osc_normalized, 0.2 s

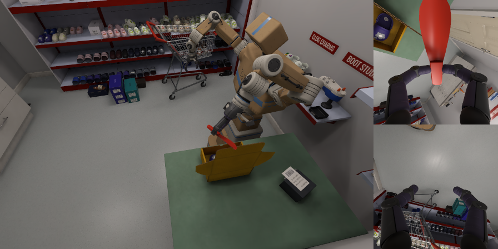R 388 -391 175, -5 -17 -98, 98 20 -8, 75, tips 0 -46 146, 0 45 146. L 497 483 416, 57 15 -81, 62 56 54, 18, tips 0 19 129, 0 -16 130. Base. Camera 683 867 961, -12 -64 -76, -98 21 -2

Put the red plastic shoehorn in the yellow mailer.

[-0.001, -0.004, -0.001, 0.000, 0.000, 0.000, -0.18, 0.000, 0.000, 0.000, 0.000, 0.000, 0.000, -0.030, -0.284, -0.127, -0.055, 0.093, 0.229, 0.94, 0.000, 0.000, 0.000, 0.000, 0.000, 0.000, 0.000, 0.000, 0.000]
